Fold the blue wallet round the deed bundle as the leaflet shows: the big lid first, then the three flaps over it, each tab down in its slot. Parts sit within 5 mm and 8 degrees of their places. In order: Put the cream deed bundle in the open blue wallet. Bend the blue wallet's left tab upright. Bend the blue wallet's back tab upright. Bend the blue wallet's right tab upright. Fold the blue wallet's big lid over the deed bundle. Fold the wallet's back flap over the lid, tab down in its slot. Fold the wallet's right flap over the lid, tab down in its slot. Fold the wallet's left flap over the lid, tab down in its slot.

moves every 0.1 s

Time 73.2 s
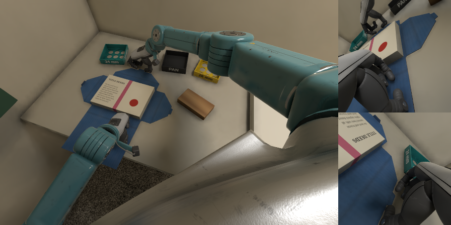C560 R467637386496600501406496535019t517523606i517569607m507544574e534566328 L460637308500600505500505400011t518471606i518435608m506457574e421604221 E471560

Ri500495500
Rt500502501
Rt500497500i501495500
Ri501495500
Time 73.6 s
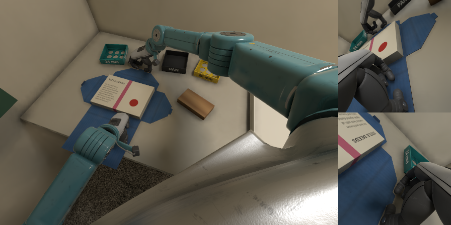C560 R467637386496600501406496535015t517524606i518564608m507544574e534566328 L460637308500600505500505400011t518471606i518434608m506457574e421604221 E471560

Ri501495500
Rt500499501i500495500
Ri500499500
Rt500502501i500498499m500500498
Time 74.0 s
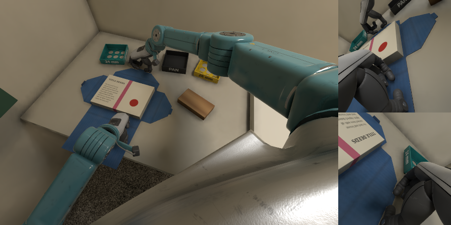C560 R467637386496600501406495535015t516522606i518561608m507544574e534566328 L460637308500600505500505400011t518471606i518434608m506457574e421604221 E471560

Rt501504500i501496498m500500497 Lt501501502
Rm500500497
R501502500t500505499i501493497m500500497
Rt500504499i501493497m500500497
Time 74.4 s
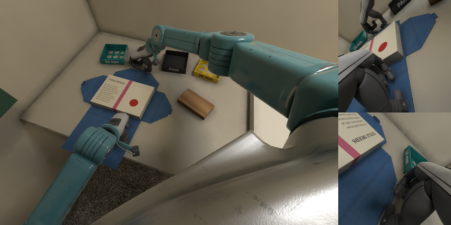C560 R467637386496600501406496535013t517525607i518562609m507544570e535566328 L460637308500600505500505400011t517472606i518434608m506457574e421604221 E471560

R500501500m500500497
R500501500
R500500500m500500497
R500498501505500498500
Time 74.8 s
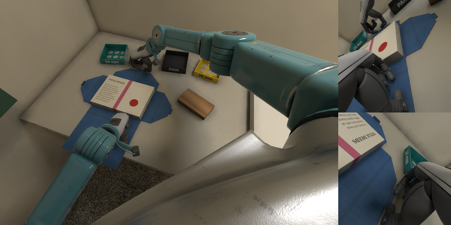C560 R467637386496600502406496535013t517525607i518562609m507544567e536566329 L460637308500600505500505400011t517472606i518434608m506457574e421604221 E471560

R500495500511501495500t500502498i501493496m500500497 Lt501501502
R500491498514501495500t500500498i501494497m500500497e521481512
R499488495515500495500e517477511
R499491495510500497500t500501499e510484507
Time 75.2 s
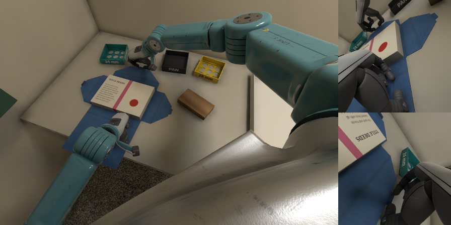C560 R467633386504597523406496534012t517525606i518561609m507544564e543559332 L460637308500600505500505400011t517472606i518434608m506457574e421604221 E471560

R499496497504500499500m500500501
hold
Rm500500502
hold
R500498497502500499500
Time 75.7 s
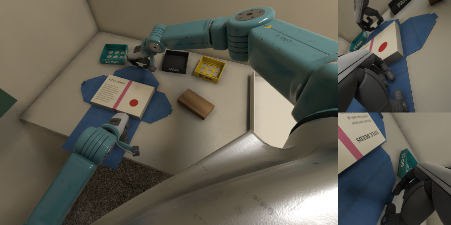C560 R467632386504597524406496534012t516525606i518561609m507544566e544557333 L460637308500600505500505400011t517472606i518434608m506457574e421604221 E471560

R499495496506500497500
R499493495508501496500
R498492494509501497500
R498492493509500497500m500500501
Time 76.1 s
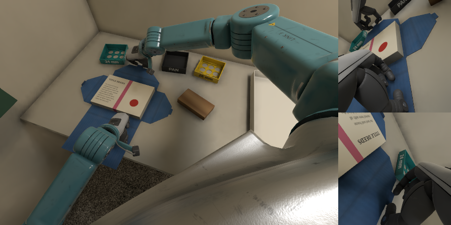C560 R467629385509593535406496535011t516526606i518561609m507544566e546556334 L460637308500600505500505400011t517472606i518434608m506457574e421604221 E471560

R498493493509500497500
R498494493509500497500
R497494493509500496500
R497493491510500495500
